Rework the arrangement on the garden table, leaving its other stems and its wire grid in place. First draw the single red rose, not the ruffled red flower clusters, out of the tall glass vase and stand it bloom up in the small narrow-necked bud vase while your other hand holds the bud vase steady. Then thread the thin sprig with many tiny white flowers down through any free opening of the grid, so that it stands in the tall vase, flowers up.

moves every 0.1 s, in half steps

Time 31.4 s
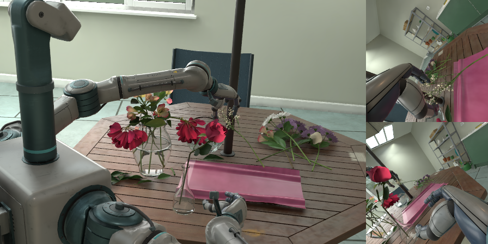C521 R530658513456526586589500546055t515512622i523582623m506583622r492531579l482532570e539624379 L539624605506590543413526458054t515489622i524425623m506416623r492471564l483469556e433602551

L468408528526514512500e482474501
L467408530526512510500e482470499
L462410529526512512500e480470500
L460410529526512512500e480472500
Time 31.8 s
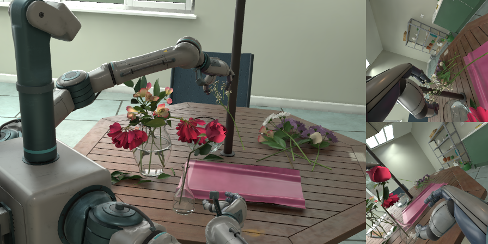C521 R530658513456526586589500546055t515512622i523582623m506583622r492531579l482532570e539624379 L531604612504581559407525472052t516488622i524424623m506416623r492471564l483469556e429596551

L459410532528510509500e480474500
L457414532528508509500t500492499e477474498
L455416534528508511500e477478498
L451418535528508511500e478480500
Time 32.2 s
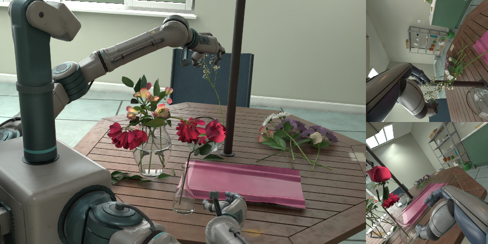C521 R530658513456526586589500546055t515512622i523582623m506583622r492531579l482532570e539624379 L521584619502567575404521483048t516486622i524426623m506419623r492471564l483469556e424590551

L449420535528508511500t500489499i499510499m500507499e475482498
L445420536530508509500e472484501
L443426534530506509500t499490499e468488504
L438434537532506511500
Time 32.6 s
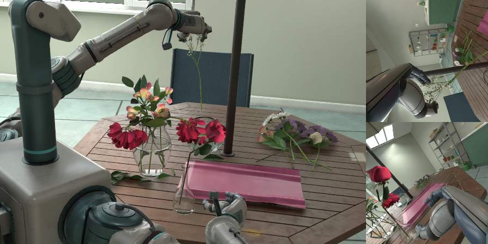C521 R530658513456526586589500546055t515512622i523582623m506583622r492531579l482532570e539624379 L510569626501551586402517492048t515486622i524427623m506420623r492471564l483469556e418587551

L431444536532506511500
L426472531530504509500
L427500523526504508500
L441528512517502505500
